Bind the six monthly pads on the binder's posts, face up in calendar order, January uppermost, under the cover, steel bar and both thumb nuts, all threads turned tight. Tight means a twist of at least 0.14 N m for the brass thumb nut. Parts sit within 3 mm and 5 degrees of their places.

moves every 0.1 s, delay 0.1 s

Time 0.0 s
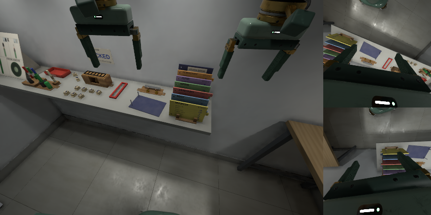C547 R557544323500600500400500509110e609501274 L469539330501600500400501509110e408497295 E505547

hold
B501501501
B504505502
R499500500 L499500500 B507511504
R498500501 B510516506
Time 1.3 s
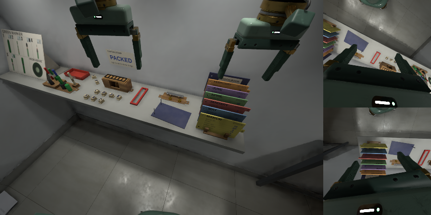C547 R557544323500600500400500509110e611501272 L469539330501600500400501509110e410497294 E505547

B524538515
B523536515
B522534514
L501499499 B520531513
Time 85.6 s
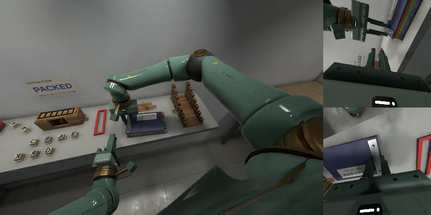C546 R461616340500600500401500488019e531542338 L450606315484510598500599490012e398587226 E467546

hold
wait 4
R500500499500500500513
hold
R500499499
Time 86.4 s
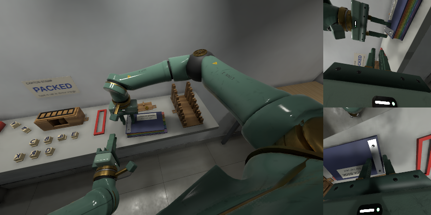C546 R461616340500600500401500488032e531542338 L450606315484510598500599490012e398587226 E467546

hold
hold
R501495500
R501490501500499501500
R501485504500497501500
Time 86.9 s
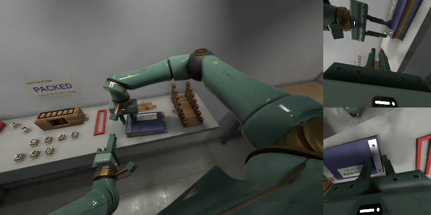C546 R462614340500600500401500488032e531541338 L450606315484510598500599490012e398587226 E467546

R502484510500496500500
R504489527500495500500
R505495544500495500500
R506502550499496500500
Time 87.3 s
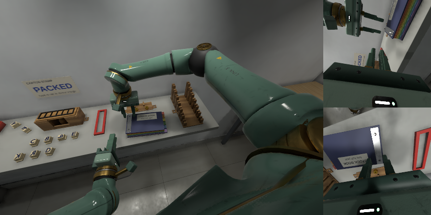C546 R463609349500600500402500481032e532538339 L450606315484510598500599490012e398587226 E467546

R505508545500496500500
R504513533501495500500
R503516523501495500500
R502515514500497500500
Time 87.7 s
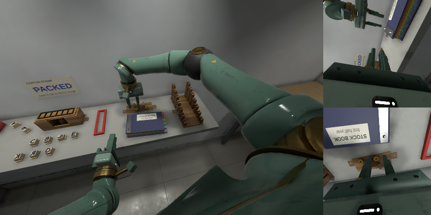C546 R465613366500600499403499474032e529540338 L450606315484510598500599490012e398587226 E467546

R501511509500498500500
R501506505
hold
hold
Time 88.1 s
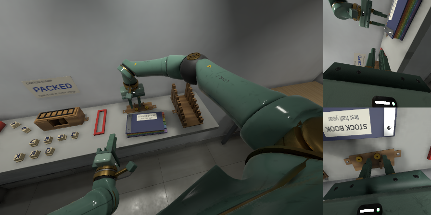C546 R465617370500600499404500472032e526544337 L450606315484510598500599490012e398587226 E467546

hold
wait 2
R500504499501500500500
R500509499
R500510499
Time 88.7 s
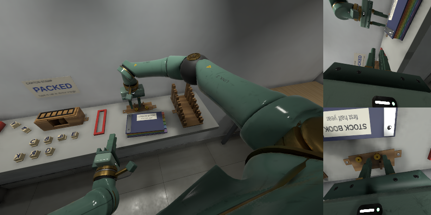C546 R465619370500600500404500472032e527544337 L450606315484510598500599490012e398587226 E467546

R500508500
R500508500
R500507500
hold
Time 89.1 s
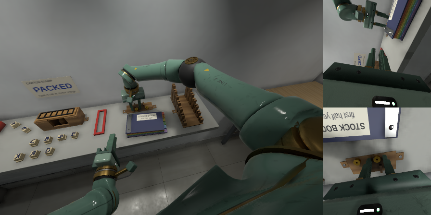C546 R465623370500600500404500472032e526546336 L450606315484510598500599490012e398587226 E467546

hold
hold
hold
R500500499500500500468
hold
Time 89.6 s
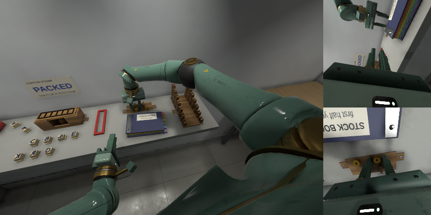C546 R465623370500600500404500472032e525547336 L450606315484510598500599490012e398587226 E467546

hold
hold
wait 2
R500494500
R500487499
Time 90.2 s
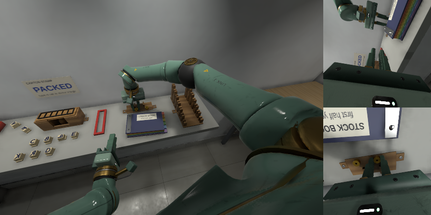C546 R465623370500600500404500472019e525547336 L450606315484510598500599490012e398587226 E467546

R500480498
R499475494
R497471484
R495470474500501500500
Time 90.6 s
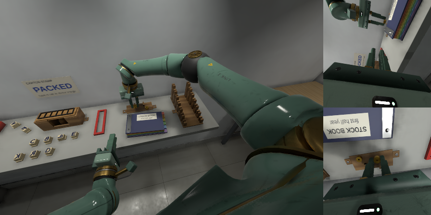C546 R465614368500600500404500472019e527542337 L450606315484510598500599490012e398587226 E467546

R492480465500502500500
R491493461
R493502470499501499500
R496505482
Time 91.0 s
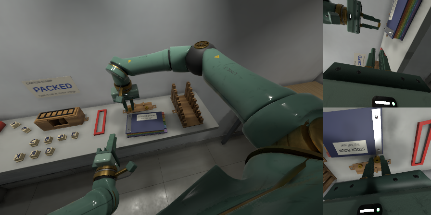C546 R461608353500600501403500474019e530536338 L450606315484510598500599490012e398587226 E467546

R498504491
hold
hold
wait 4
R500501499
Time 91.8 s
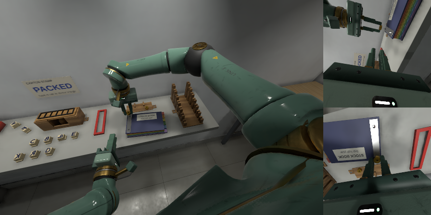C546 R460609350500600500403500474019e529537338 L450606315484510598500599490012e398587226 E467546

R500503500
R500504500
R500504500
R500504500501501501500
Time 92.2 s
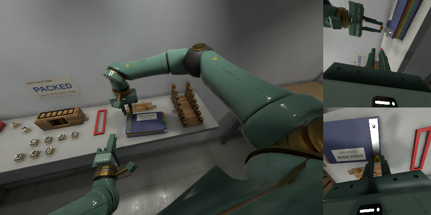C546 R460611350500600500403500474019e529538338 L450606315484510598500599490012e398587226 E467546

R501504499
R501504499500500500500
R500504500
R500505500
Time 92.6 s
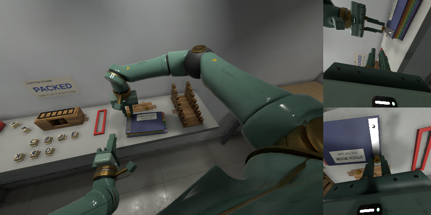C546 R460613350500600500403500475019e529539338 L450606315484510598500599490012e398587226 E467546

R500505500
R500499500
hold
hold
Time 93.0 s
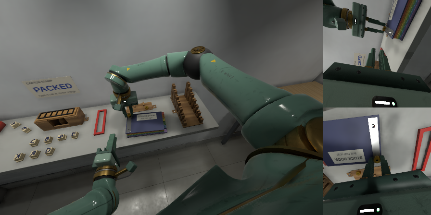C546 R460613350500600500403500475019e528539338 L450606315484510598500599490012e398587226 E467546

hold
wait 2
R500499500500506500500
R500499500500515500500
R500499500500532500500
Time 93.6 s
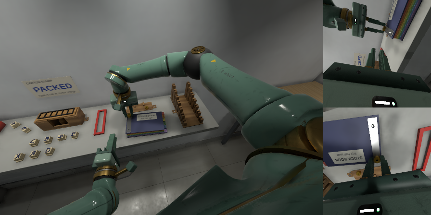C546 R460613350500600500402500478019e529540338 L450606315484510598500599490012e398587226 E467546

R500499500500549500500
R500499499500557500500
R500499499500558500500
R500499499500557500500
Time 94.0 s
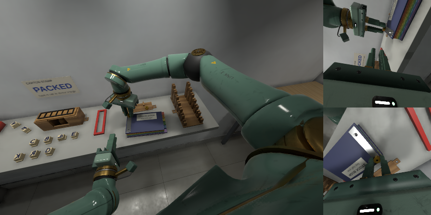C546 R460613350500600500409500541019e529541338 L450606315484510598500599490012e398587226 E467546

R500500499500557500500
R500500499500558500500
R500500499500558500500
R500500500500558500500e503512499
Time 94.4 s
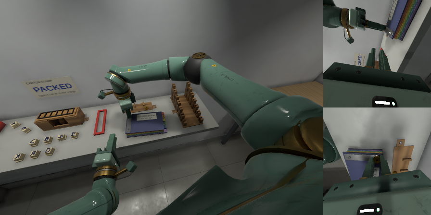C546 R460613350500600500472500596019e530544338 L450606315484510598500599490012e398587226 E467546

R500500500500558500500
R500500499500558501500
R500500499500557501500
R500500499500558500500
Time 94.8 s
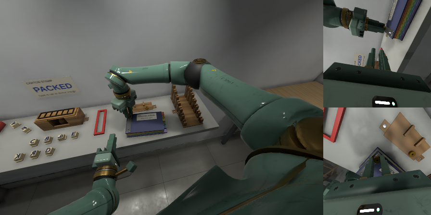C546 R460614350500600500556500583019e531549337 L450606315484510598500599490012e398587226 E467546

R500500499500558500500
R500500500500558500500
R500500500499558500500
R500500500499558500500
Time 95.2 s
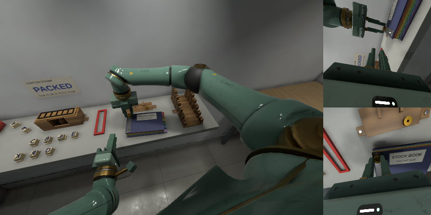C546 R460614350500600501599500511019e531553337 L450606315484510598500599490012e398587226 E467546

R500500499500557500500e500514496
R500500499500558500500
R500500499500558500500e500506498
R500500499500558500500e500500500
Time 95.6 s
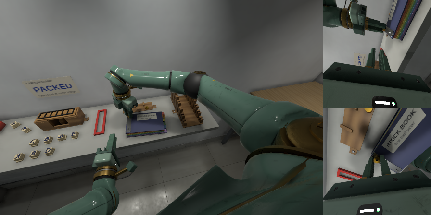C546 R460614350500600500572500431019e531558335 L450606315484510598500599490012e398587226 E467546

R500500499500558500500
R500500499499558500500
R500500499499553501500
R500500499500533501500
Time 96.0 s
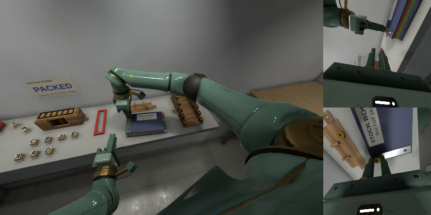C546 R460614350500600500493500400019e530560334 L450606315484510598500599490012e398587226 E467546

R500500499500512500500
hold
hold
R501500499500494500513
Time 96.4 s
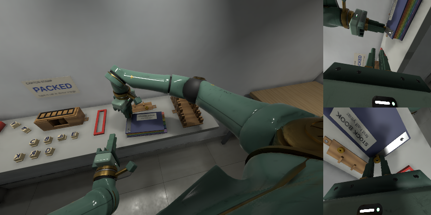C546 R460614350500600500464500407019e530562334 L450606315484510598500599490012e398587226 E467546

R501500499500484500500
R500499500500466500500
R500499500500450500500
R500499500500442500500
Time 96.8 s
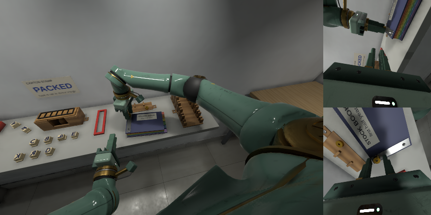C546 R460614350500600500490500400032e531560334 L450606315484510598500599490012e398587226 E467546

R500499500500441500500
R500499500500441500500
R501499500500441500500
R501499500500440500500
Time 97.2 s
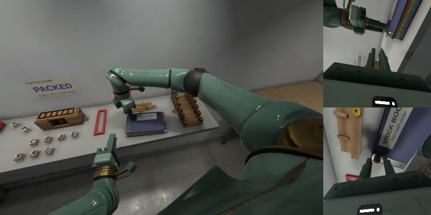C546 R460614350500600500571500429032e531555336 L450606315484510598500599490012e398587226 E467546

R500499499500440501500
R500499499500441501500
R501500500501441500500
R500500500501441500500
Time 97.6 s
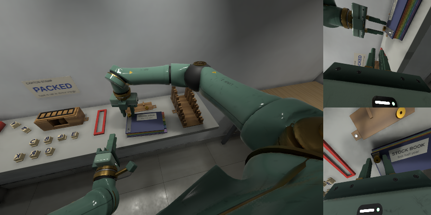C546 R460614350500600500599500511032e531550337 L450606315484510598500599490012e398587226 E467546

R500499499500440500500
R500499499500440500500
R500499500500440500500
R500499500500441500500
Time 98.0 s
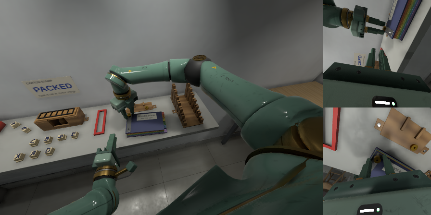C546 R460614350500600501553500585032e530545338 L450606315484510598500599490012e398587226 E467546

R500499500500441500500
R501499499500440500500
R501499499500440500500
R500500500500441500500
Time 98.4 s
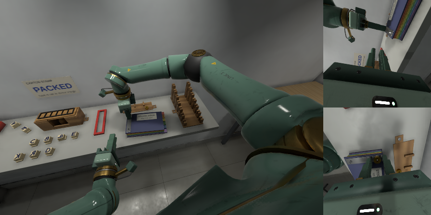C546 R460614350500600500467500594032e529541338 L450606315484510598500599490012e398587226 E467546

R500500500500440500500
R500500499500440500500
R500499499500440500500e498497500
R500499500500441500500
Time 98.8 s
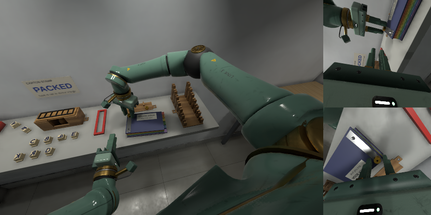C546 R460614350500600500406499533032e529538338 L450606315484510598500599490012e398587226 E467546

R500499500500445499500
R500499500500465499500
R500499499500488500500
hold
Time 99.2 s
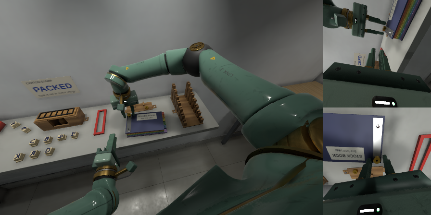C546 R460614350500600500408500460032e528537337 L450605315484510598500599490012e398587226 E467546

hold
R501500500500506500468
R501500500500516500500
R500499500500534500500
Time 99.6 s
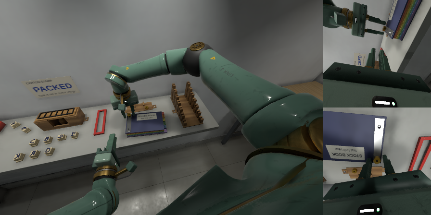C546 R460614350500600500407500462021e528537337 L450605315484510598500599490012e398587226 E467546

R500499500500550500500
R500499500500557500500
R500499500500559500500
R501499500500559500500
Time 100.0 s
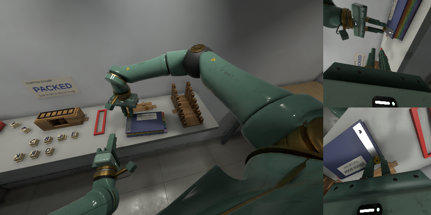C546 R460614350500600500404500527019e528538338 L450605315484510598500599490012e398587226 E467546

R501499500500559500500
R500499499500559500500
R500499499500560500500e503510500
R500499499500559500500
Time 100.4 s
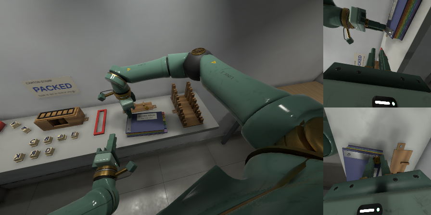C546 R460614350500600500460500592019e529541338 L450606315484510598500599490012e398587226 E467546

R501499499500559500500
R501499499500559500500
R500499499500559500500
R500499499500559500500
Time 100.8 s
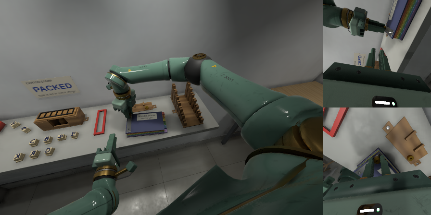C546 R460614350500600500546500589019e530545337 L450605315484510598500599490012e398587226 E467546

R500499499500559500500
R500499499500559500500
R500499499500559500500
R500499499500559500500
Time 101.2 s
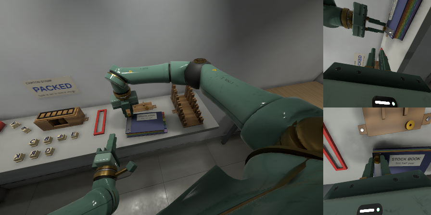C546 R460614350500600500598500520019e530549337 L450605315484510598500599490012e398587226 E467546

R500499499500559500500
R500499499500559500500e501514497
R499499499500559501500
R499499499500559501500
